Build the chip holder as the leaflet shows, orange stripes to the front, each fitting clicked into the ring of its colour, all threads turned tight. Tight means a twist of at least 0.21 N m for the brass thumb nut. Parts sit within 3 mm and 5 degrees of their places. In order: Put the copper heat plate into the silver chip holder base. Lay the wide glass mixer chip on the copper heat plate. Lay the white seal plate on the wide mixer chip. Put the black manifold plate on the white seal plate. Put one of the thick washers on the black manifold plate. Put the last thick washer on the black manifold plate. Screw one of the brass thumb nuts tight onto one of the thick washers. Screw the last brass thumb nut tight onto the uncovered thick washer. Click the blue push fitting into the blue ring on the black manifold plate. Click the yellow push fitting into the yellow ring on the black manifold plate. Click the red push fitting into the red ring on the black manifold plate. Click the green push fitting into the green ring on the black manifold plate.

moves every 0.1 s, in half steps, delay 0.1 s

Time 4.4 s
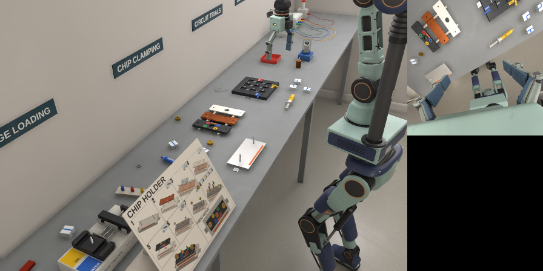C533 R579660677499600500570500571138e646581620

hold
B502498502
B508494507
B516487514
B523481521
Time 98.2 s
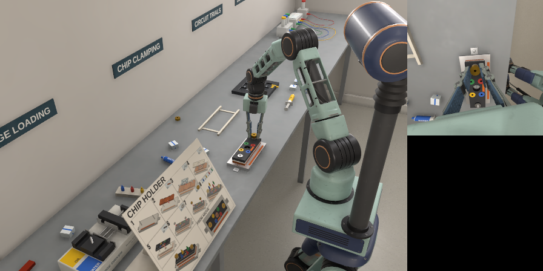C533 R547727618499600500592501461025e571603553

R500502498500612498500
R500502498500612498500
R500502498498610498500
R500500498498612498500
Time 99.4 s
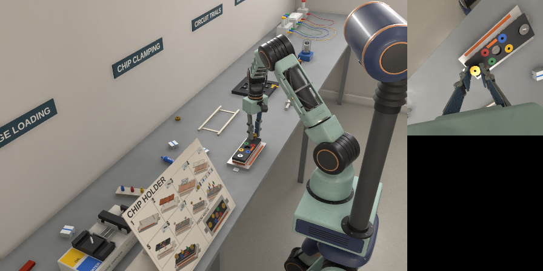C533 R547728617500600500419500441028e553607546

hold
R500500502500492500500
R500500500500454500500
R500500500500412500500
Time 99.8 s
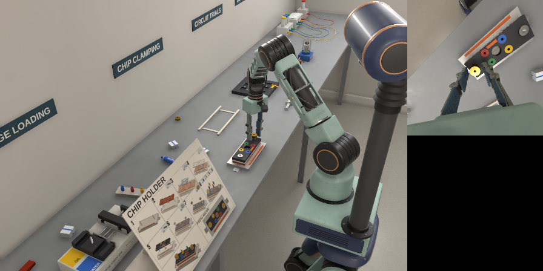C533 R547728617500600500421500439041e553607546

R502500500500392502500
R500500502500390502500
R500500502500388500500
R500500500500388500500e537492515
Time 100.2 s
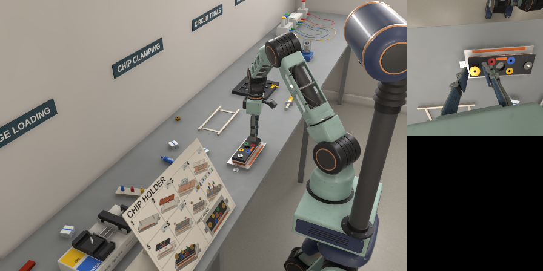C533 R547728617500600500482500402041e559605548

R500500500498388502500
R502498500498390502500
R500500500500390500500
R498500500500390500500
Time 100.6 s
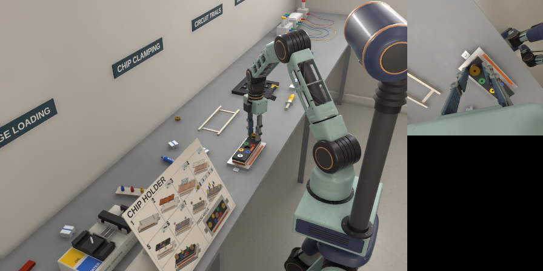C533 R547728617500600500561500421041e567604551

R500500500498390502500
R500500500498390502500
R500500500500390500500
R500500500500390500500
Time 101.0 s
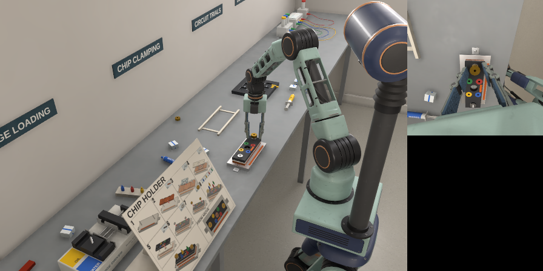C533 R547728617500600500600500492041e573603554

R500500500498388502500
R502500500498388502500e539506517
R500500500500390500500
R500500500500390500500
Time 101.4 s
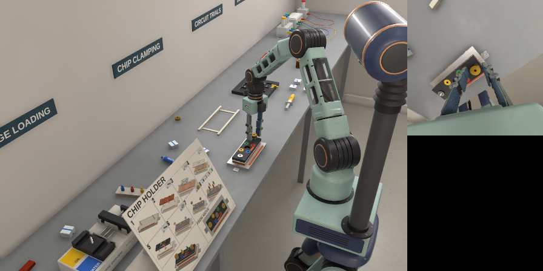C533 R547728617500600500573500569041e580604557

R498500500498390502500
R500500502498390502500
R500500500500388500500
R500500500500394500500
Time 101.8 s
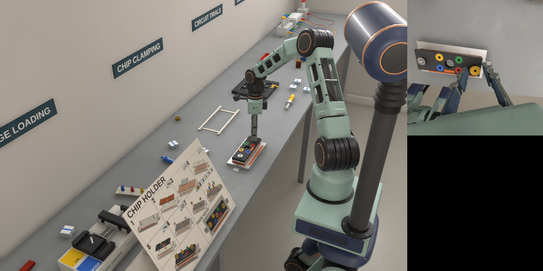C533 R547728617500600499499501600041e587606560

R500500500500422502500e529510512
R500500500500452502500
R500500500500478500500
hold
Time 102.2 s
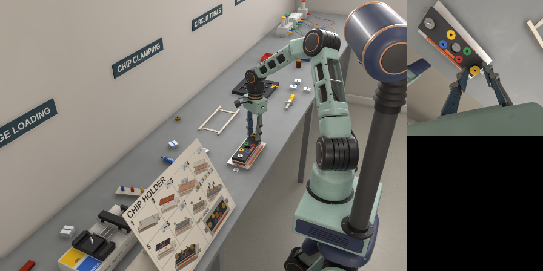C533 R547728617500600500443500582041e593607562

hold
R500500500500502500479
hold
hold
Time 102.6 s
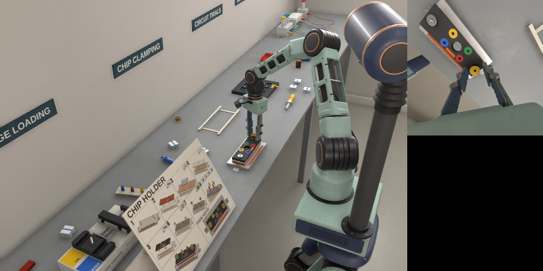C533 R547728617500600500440500580041e593607562

hold
hold
R500500500
hold
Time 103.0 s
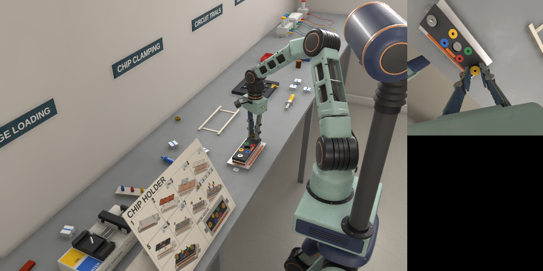C533 R547728617500600500441500580025e593607562

hold
R500500500500546500500
R500500500500592500500
R500500500500610498500
R500500500500610498500
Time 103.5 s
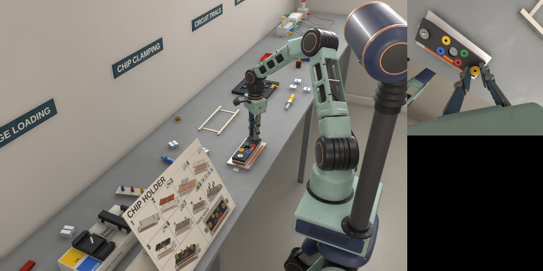C533 R547728617500600500471500596025e590606561

R500500500500612498500
R500500498500612498500
R500500498500610498500e473494488
R500500498500610498500
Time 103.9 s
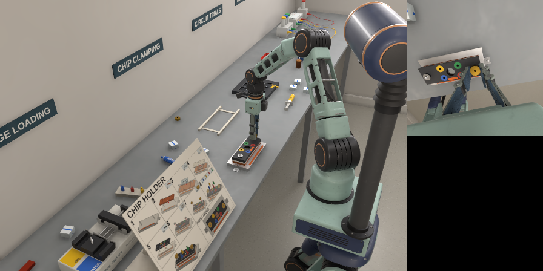C533 R547728618499600500551501586025e582604558

R500500498500610498500
R500500498500612498500
R500500498500612498500
R500500498500612496500
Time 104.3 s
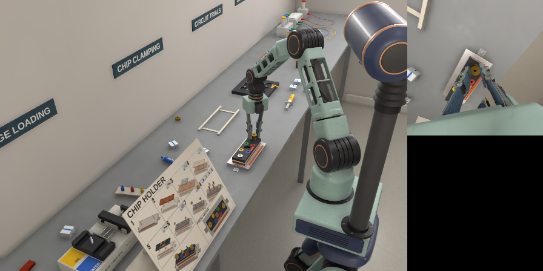C533 R547728618499600500598501520025e576603555

R500500498500612496500
R500500498500610498500
R500500498500610498500
R500500498498610498500e471504492
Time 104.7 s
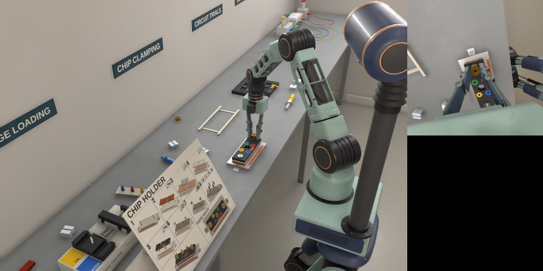C533 R547728618499600500581501441025e569603552

R500500498498612498500
R500500498498612498500
R500500498498610498500
R500500498498612498500
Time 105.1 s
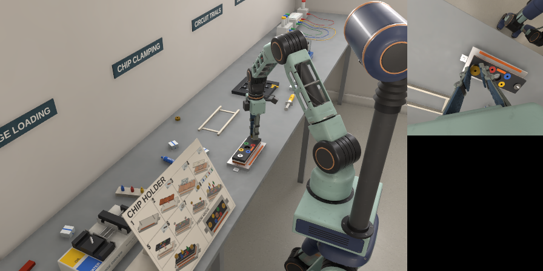C533 R547728618499600500511500401025e563604549

R500500498498610498500
R500500498500606498500
R500500498500578498500
R500500498498548498500
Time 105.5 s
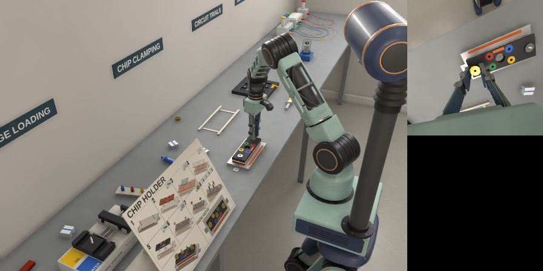C533 R547728618499600500435500424025e555606547

R500500498498522498500
R500500498500506498516
hold
hold
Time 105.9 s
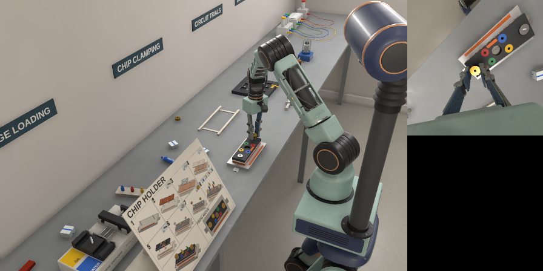C533 R547728618500600500419500441025e553607546

hold
R502500502500492500500
R500500502500454500500e523494510
R500500500498412500500
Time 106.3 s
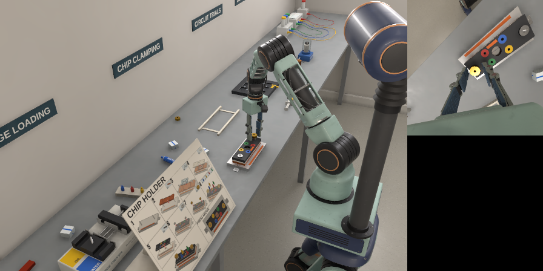C533 R547728617500600500421500439041e553607546

R502498502498392502500
R500500500500388502500
R500500500500388502500
R500500500500390500500
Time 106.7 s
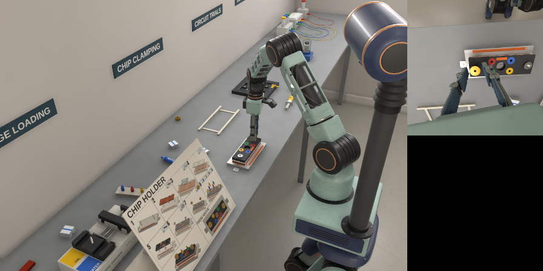C533 R547728617500600500472500404041e560605549

R500500502500388500500
R500500500498388502500
R500500500498390502500
R500498500500388502500
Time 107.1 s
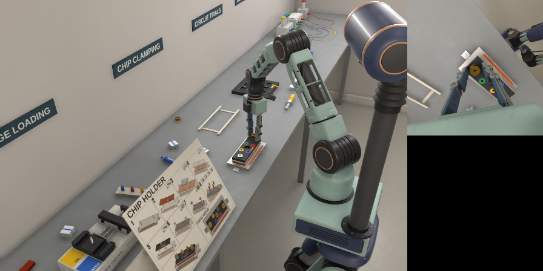C533 R547728617500600500561500421041e567604551

R500500500500390500500
R500500500498390500500
R500500500498390500500e537502517
R500500500500388502500
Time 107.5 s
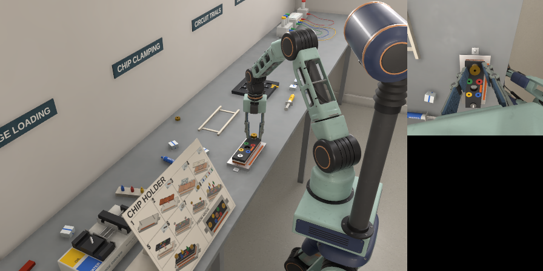C533 R547728617500600500600500492041e573603554

R500500500500390502500
R500500500498390500500
R500500500498390500500
R500500500500390502500
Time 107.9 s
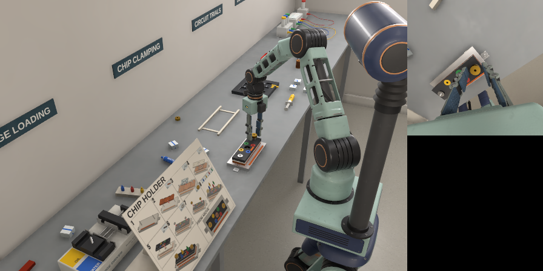C533 R547728617500600500573500569041e581604557

R500500500500388502500
R500500500500390500500
R500500500500390500500
R500500500498392500500
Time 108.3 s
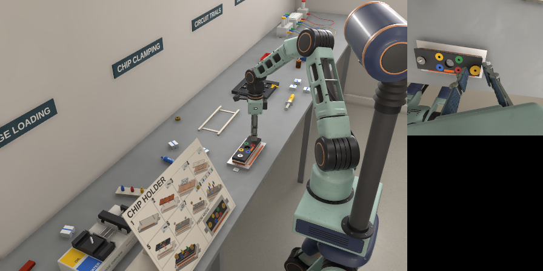C533 R547727617500600500508500600041e587605560

R500500500498390500500e538516519
R500502500500388502500
R500500500500388502500
R500500500500396500500
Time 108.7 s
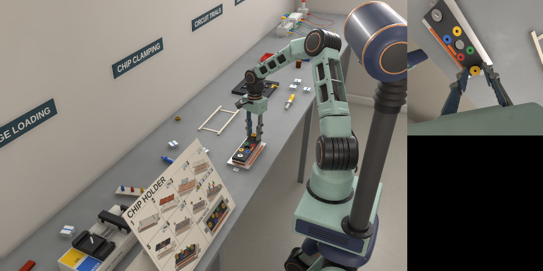C533 R547728617500600500432501573041e595608563

R500500502500428500500
R500500500498464500500
R500500500500486500500
R498500500500496500500
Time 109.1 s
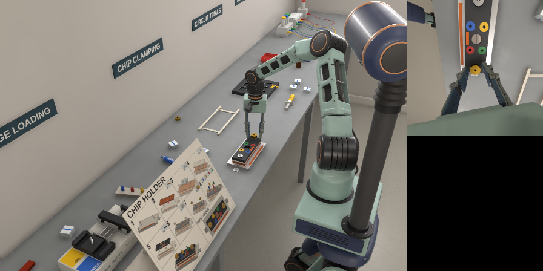C533 R547728617500600500401500517041e599611565

R500500500
R500500500500500500479
hold
hold
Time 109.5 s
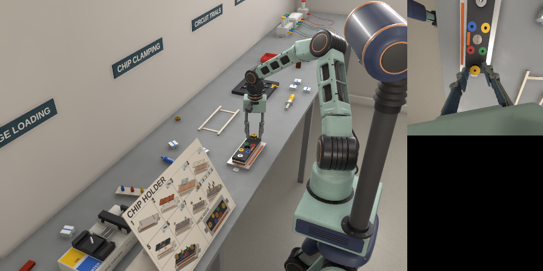C533 R547728617500600500401500515039e599611565

hold
hold
hold
hold
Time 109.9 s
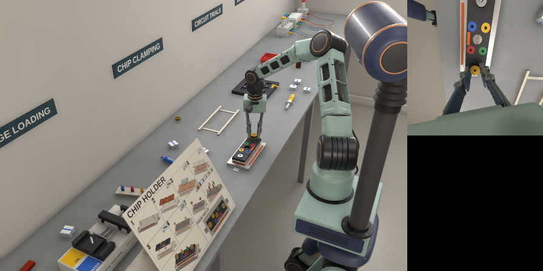C533 R547728617500600500401500514025e599611565

hold
R500500500500546500500
R500500500500594500500
R500500500500610500500
R500500500500610500500
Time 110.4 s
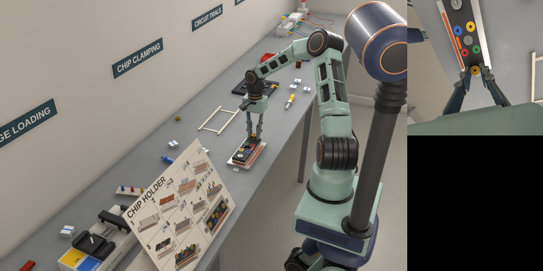C533 R547728617500600500417500556025e596609564

R500500498500612500500e471488486
R500500498502612498500
R500500498500610498500
R500500500500610498500
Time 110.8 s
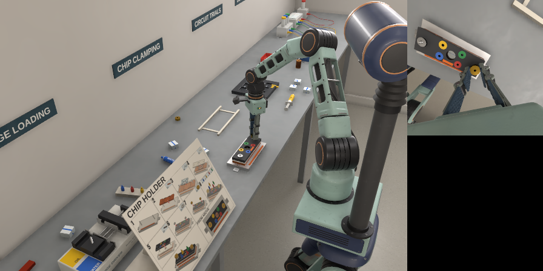C533 R547728617500600500485500599025e589606561

R500500500500610498500
R500500500500612498500
R500500500500610498500
R500500500500610498500e471498490
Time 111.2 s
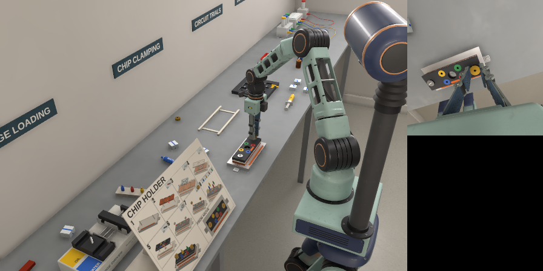C533 R547728617499600500563501577025e582604557

R500500500500612498500
R500500500500610498500
R500500500500610496500
R500500500500610496500
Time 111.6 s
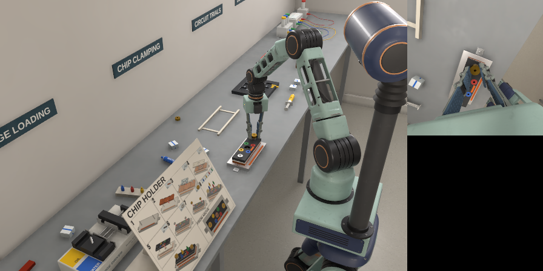C533 R547728617499600500600501505025e576603555

R500500500500610498500
R500500498500612498500
R500500498500610498500
R500500498500612498500e471504490
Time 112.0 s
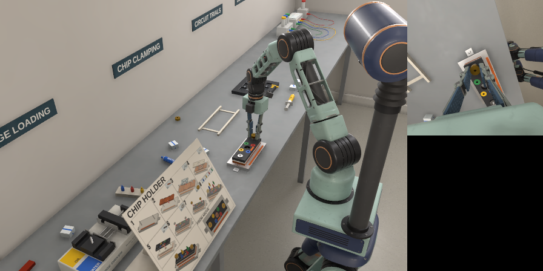C533 R547728617499600500571501429025e569603552

R500500498500610498500
R500500498498610498500
R500500498498612498500
R500500498498612498500
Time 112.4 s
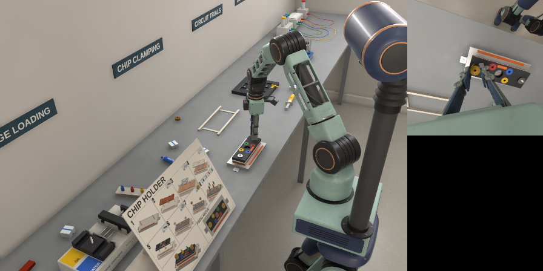C533 R547728618499600500495500400025e562604549

R502500498498610498500
R500500498498604498500
R500500498498572498500
R500500498498538498516
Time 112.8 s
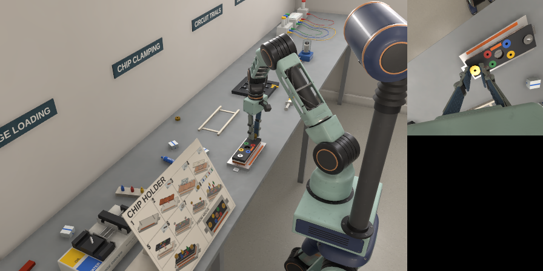C533 R547728618499600500426500432025e555606547

R500500498498516498500
R500500500500504498500
R500500500
R500500500500492500500
